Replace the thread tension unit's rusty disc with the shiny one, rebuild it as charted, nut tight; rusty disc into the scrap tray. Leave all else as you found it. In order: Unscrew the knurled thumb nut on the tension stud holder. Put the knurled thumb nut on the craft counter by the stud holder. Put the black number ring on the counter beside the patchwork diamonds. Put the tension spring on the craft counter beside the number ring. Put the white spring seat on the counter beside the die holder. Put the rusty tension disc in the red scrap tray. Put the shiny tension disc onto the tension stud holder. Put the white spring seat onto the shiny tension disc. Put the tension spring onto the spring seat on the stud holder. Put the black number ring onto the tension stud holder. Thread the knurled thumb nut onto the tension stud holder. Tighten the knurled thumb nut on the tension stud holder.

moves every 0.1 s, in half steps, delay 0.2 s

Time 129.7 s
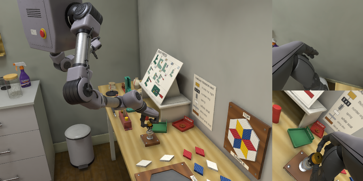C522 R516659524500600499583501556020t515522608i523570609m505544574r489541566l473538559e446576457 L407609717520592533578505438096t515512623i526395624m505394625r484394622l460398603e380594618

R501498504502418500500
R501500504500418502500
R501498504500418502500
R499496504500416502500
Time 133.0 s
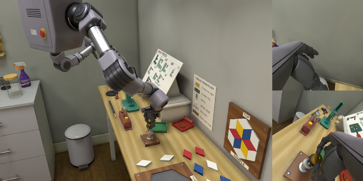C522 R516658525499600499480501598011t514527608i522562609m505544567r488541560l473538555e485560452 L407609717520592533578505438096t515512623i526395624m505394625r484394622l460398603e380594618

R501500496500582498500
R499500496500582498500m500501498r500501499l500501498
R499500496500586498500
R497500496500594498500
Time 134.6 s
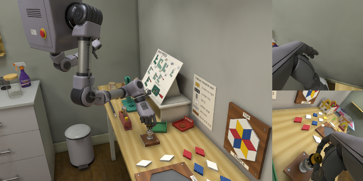C522 R515659523501600501540501408012t514527608i522562610m505545563r488543556l472539551e442597494 L407609717520592533578505438096t515512623i526395624m505394625r484394622l460398603e380594618

hold
hold
hold
R498500500500498500500t502508497i499491496l500501500
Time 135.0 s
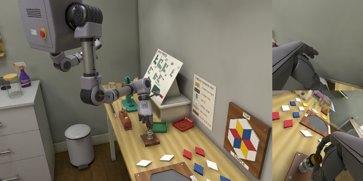C522 R514659524500600500506500400012t514527608i522562610m505545563r488543556l472539551e450599499 L407609717520592533578505438096t515512623i526395624m505394625r484394622l460398603e380594618

R498500500500496500500t501502499i500498499l500501500
R498498500500494500500t500499500i500501500l500499500
R500500498500488500500l500499500
R500500498500468500500t500499500
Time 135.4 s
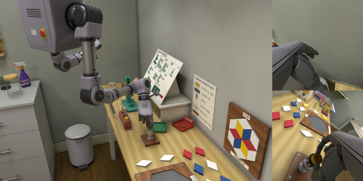C522 R514658524500600500508500400013t515526608i522563610m505545563r488543556l472540551e449599499 L407609717520592533578505438096t515512623i526395624m505394625r484394622l460398603e380594618

R502500498500444500500t500499500i500501500
R502500498500418500500t500496500i501503500
R504500497502400500500t500494499i501507499m500499504r500499504l500499503
R504500497502392500500m500499506r500498506l500499505
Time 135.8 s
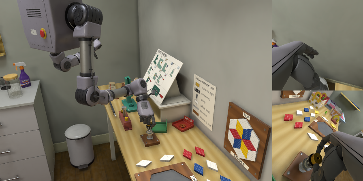C522 R515658524500600500531500405015t515525609i522564610m505545563r488543556l472539551e444598496 L407609717520592533578505438096t515512623i526395624m505394625r484394622l460398603e380594618

R504500499502392498500t501500500i501503500m500500506r500498507l500498505
R504500501502394498500t501503500m500500506r500499505l500499505
R504500501502392500500m500500505r500499504
R504498501502392500500m500499504
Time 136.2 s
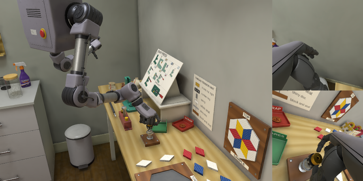C522 R515659523500600500592500461022t515520608i523571610m505544569r489541563l473537556e435591481 L407609717520592533578505438096t515512623i526395624m505394625r484394622l460398603e380594618

R505498503502392500500l500500501
R503498504502392500500m500500501
R503498504502394502500
R503498504502402502500
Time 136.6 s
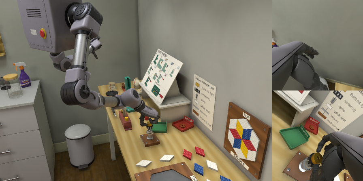C522 R516659524500600499592501539019t516523608i523571610m505543574r489540566l473537559e442579461 L407609717520592533578505438096t515512623i526395624m505394625r484394622l460398603e380594618

R503498504502414500500
R501500504502418502500
R501500504500418502500
R503498504500420502500
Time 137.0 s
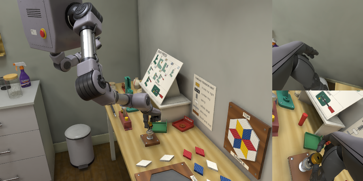C522 R516659524500600499545501589019t516523608i523571610m505544574r489540566l473537559e460568450 L407609717520592533578505438096t515512623i526395624m505394625r484394622l460398603e380594618

R499498504500416502500
R499498504500408502500
R497496507500404502500
R495496507501398504500
